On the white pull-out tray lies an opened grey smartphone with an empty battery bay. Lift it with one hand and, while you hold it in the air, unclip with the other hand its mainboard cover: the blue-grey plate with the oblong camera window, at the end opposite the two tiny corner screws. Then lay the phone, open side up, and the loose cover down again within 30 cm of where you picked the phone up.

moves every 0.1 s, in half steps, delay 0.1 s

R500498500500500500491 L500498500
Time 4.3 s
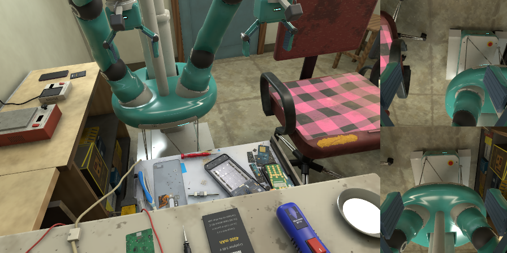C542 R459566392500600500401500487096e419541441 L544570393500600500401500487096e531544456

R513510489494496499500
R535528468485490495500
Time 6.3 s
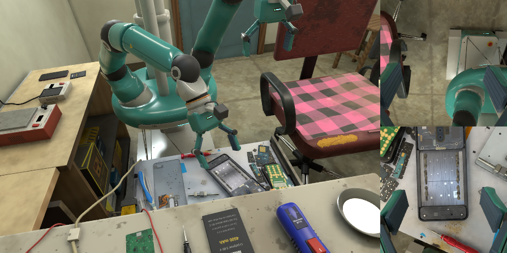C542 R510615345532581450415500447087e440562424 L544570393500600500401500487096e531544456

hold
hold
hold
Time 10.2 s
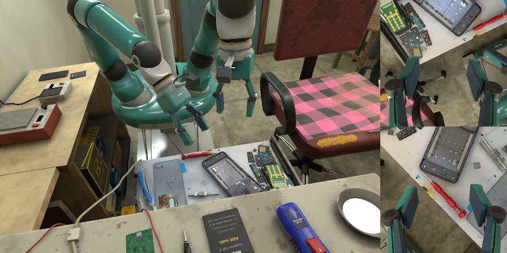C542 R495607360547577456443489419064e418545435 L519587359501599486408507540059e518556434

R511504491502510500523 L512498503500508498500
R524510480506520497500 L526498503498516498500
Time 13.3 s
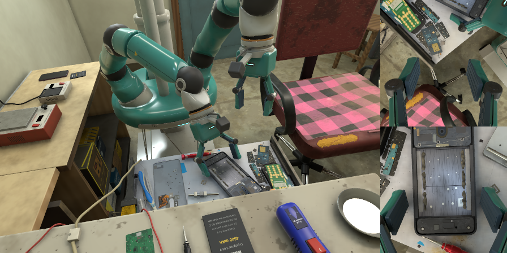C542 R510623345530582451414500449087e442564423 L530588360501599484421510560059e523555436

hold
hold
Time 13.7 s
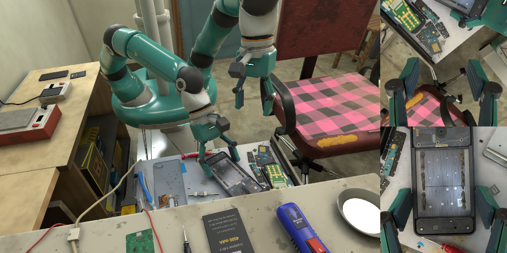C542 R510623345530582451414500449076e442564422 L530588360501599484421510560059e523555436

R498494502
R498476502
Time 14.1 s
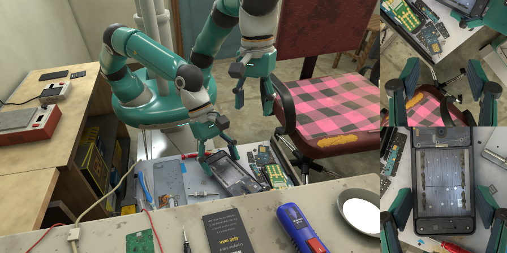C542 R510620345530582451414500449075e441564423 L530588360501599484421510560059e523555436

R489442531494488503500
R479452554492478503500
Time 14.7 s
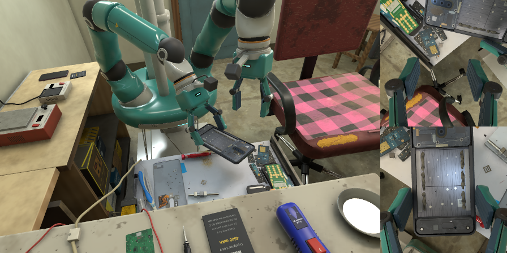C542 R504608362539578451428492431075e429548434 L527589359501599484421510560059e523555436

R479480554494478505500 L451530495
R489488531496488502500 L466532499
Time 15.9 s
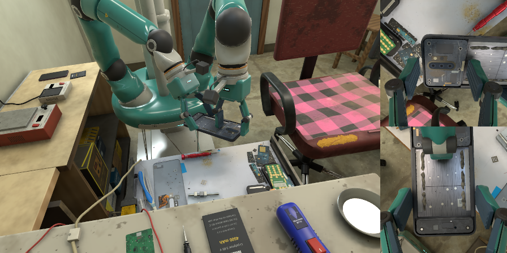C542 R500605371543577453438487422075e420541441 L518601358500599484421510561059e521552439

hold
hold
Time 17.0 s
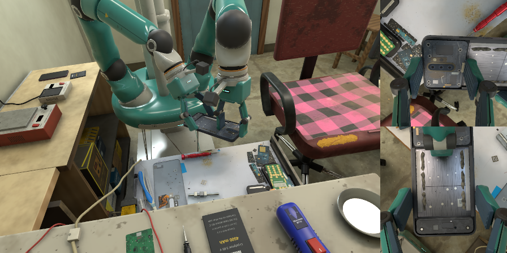C542 R500605371543577453439487422075e420541441 L518602358500599484421510561051e521552439

L500494502509502511500
L500494502512502515500
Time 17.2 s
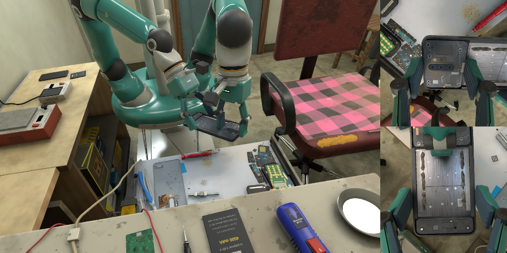C542 R500605371543577453438487422075e420541441 L518601358498599485421508561051e521553438

L500494502511502513507
L500494502509502511500
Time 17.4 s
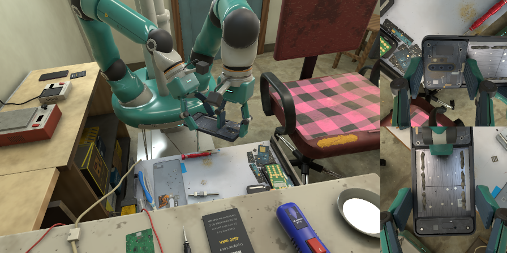C542 R500605371543577453439487422075e420541441 L518601358493599489421501562051e522556435

L498496502502502504500
L498500502493500493500
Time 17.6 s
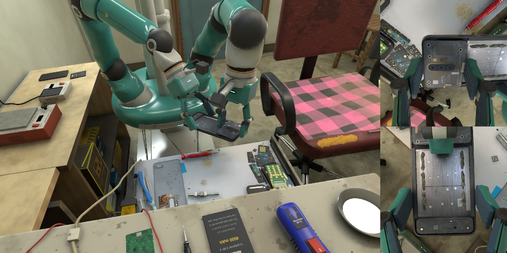C542 R500605371543577453438487422075e420541441 L518601358489599493422496562051e522559432

L498500502488498485500
L498500502488498485500
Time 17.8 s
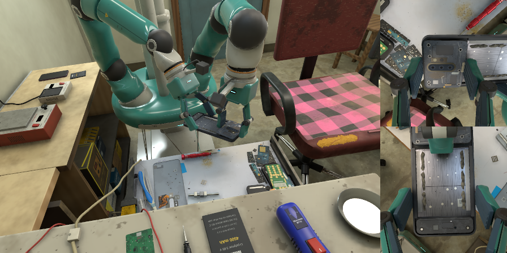C542 R500605371543577453438487422075e420541441 L518601358491599491422499562051e522557434

L498500502491498489500
hold
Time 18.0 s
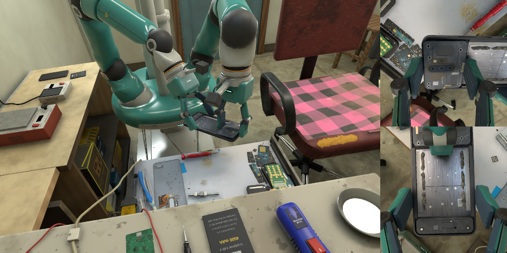C542 R500605371543577453438487422075e420541441 L518601358497599486421506561050e521554437

hold
hold
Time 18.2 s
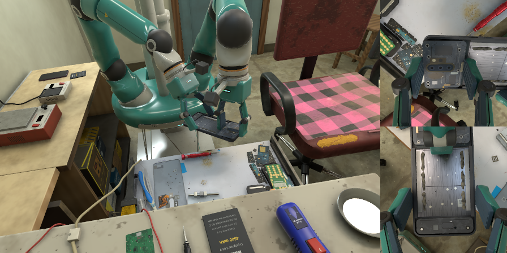C542 R500605371543577453439487422075e420541441 L518601358499599484421509561049e521553438

L498498502500500500506
hold
hold
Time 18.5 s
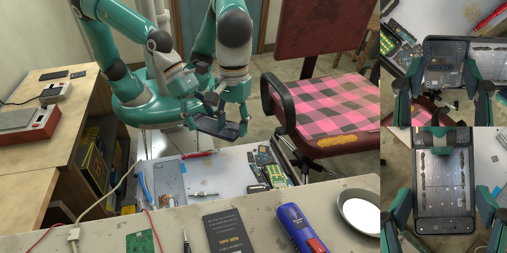C542 R500605371543577453439487422075e420541441 L518601358499599484421509561049e521553438

hold
L498498502502502502500
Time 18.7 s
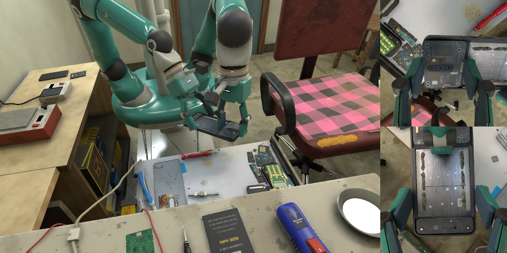C542 R500605371543577453439487422075e420541441 L518601358499599484421509561048e521553438

L498496502507502507500
L498494502509502513500
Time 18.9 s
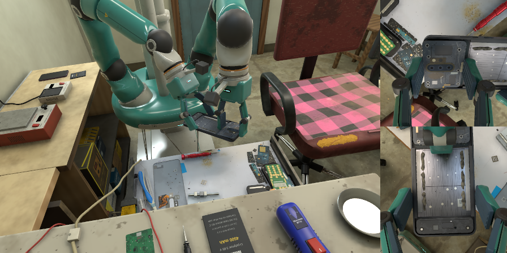C542 R500605371543577453439487422075e420541441 L518601358499599485421508561048e521553438

L498494502511502513500
L498496502509502511500
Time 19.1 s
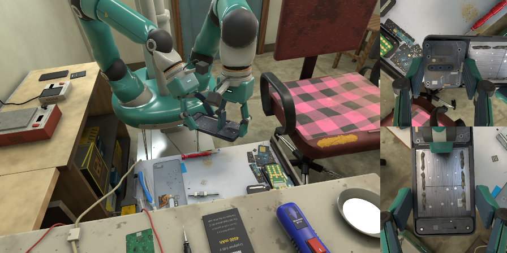C542 R500605371543577453439487422075e420541441 L518601358494599488421503562048e522555436

hold
hold
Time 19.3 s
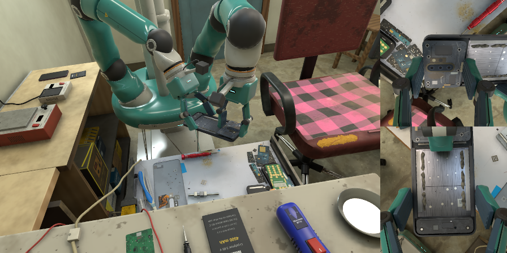C542 R500605371543577453439487422075e420541441 L518601358490599492422498562048e522558433

hold
L499478506
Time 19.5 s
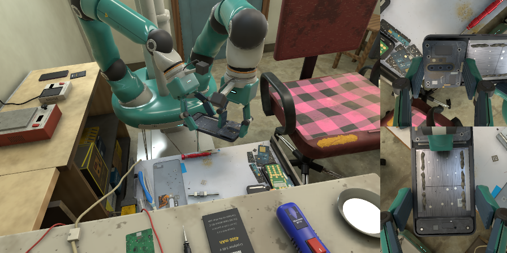C542 R500605371543577453439487422075e420541441 L518601358490599492422497562048e522558433

R504496496500500498500 L501460508500496500500
R506504477504502500500 L507462509502484498500
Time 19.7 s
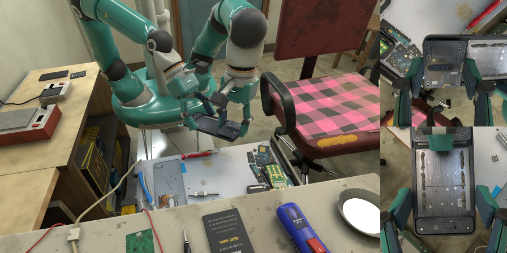C542 R500605371543577453439487422075e420541441 L518599358490599492422497562048e521558433

R510514455506504499500 L517478504504472496500
R513522432508506497500 L524494502506466495500
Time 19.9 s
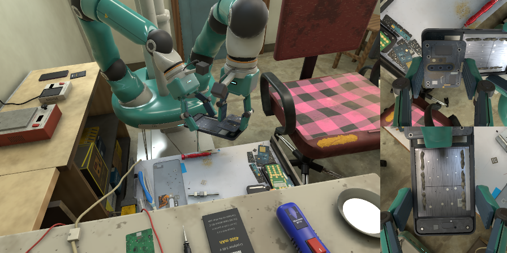C542 R501605369543577454438488422075e421542440 L519595359491599492419497558048e521558432

R514524418510506495500 L526502501505464493500
R516524412510508497500 L526508501505462493500
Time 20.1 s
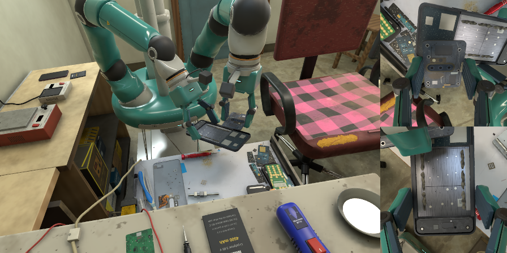C542 R502608362543579455437491423075e424546435 L521595359493600493412498548048e521559431

R518526414508508497500 L526518499505462493500
R515532428506506497500 L526524499505462493500
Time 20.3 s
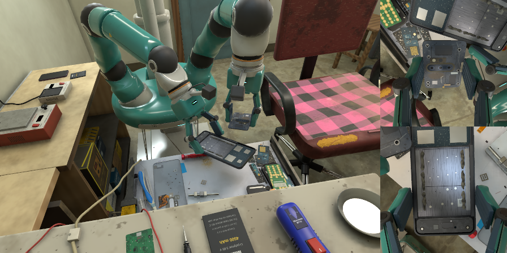C542 R504611353543580458435495425075e429553428 L524596359497600494406499535048e521560431

R509536449504504498500 L526526499503462492500
R505532471 L524526502503462492500
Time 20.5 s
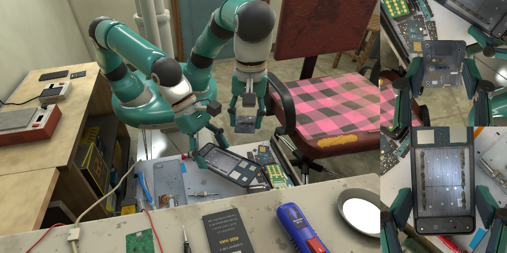C542 R506615345542581459433498426075e433560422 L527599359500600496402501521048e521561430

R503528488 L524524504503462494500
R502522496 L521522506504468496500
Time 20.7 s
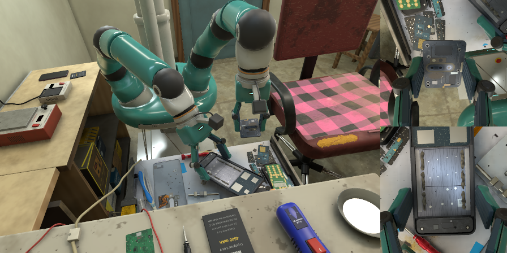C542 R506619341542581460432499426075e435564419 L530602359503600497400504507048e522562430

R500516500500500498511 L517518504504474496500
R500506502 L508508503502484496500
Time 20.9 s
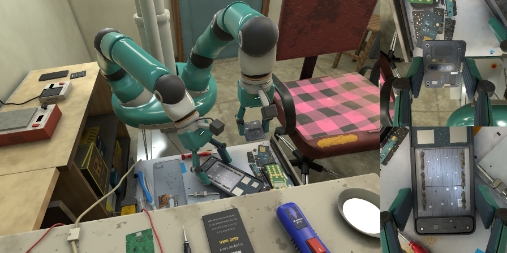C542 R506622340542581459432499427075e436565418 L532605359505600499400505494048e523562430

R498500502500500500500
hold
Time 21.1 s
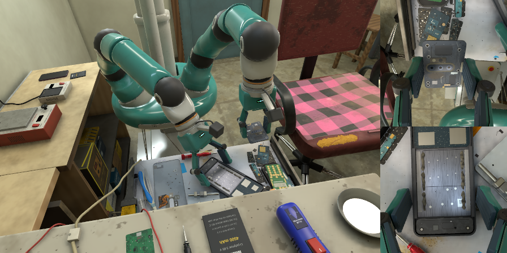C542 R506623340543581460432499427083e435566418 L533606359507600501401507487048e523563429

R500498502
hold
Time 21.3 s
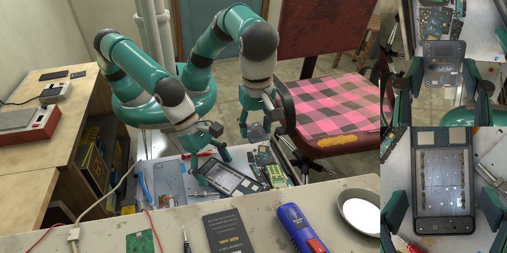C542 R506623340543581460432499427086e435565418 L533606359507600501401507487048e523563429

hold
hold
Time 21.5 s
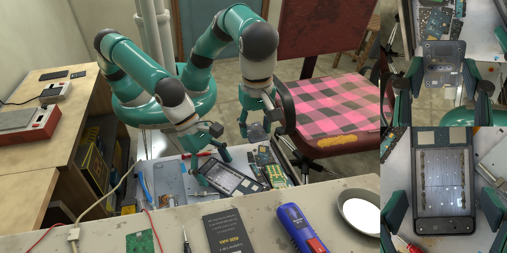C542 R506623340543581460432499427086e435566418 L533606359507600501401507487048e523563429

R493464507
R481434512 L498500500
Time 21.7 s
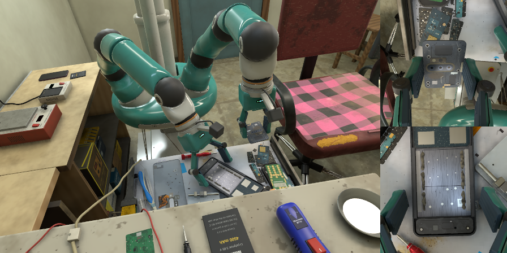C542 R506623340542581460432499427086e435566418 L533606359507600501401507487048e523563429

R453424517 L482510500
R426440519 L466522497
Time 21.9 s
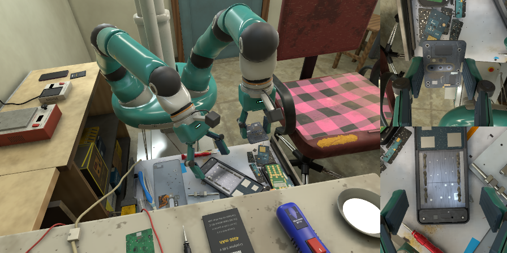C542 R504615342543581459432499427086e434562420 L533607359507600501401507487048e523563429

R407450517 L449532495
R405456517 L445538493
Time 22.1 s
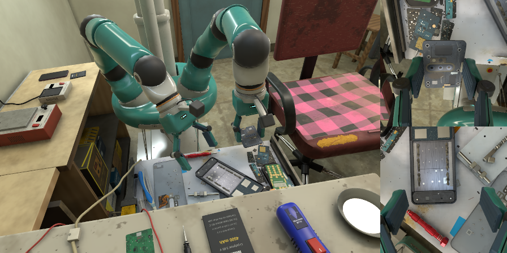C542 R494609344543581459432499427086e427556423 L528610359507600501401507487048e522562429

R415462516 L457538488
R433470513 L474536484500500502500
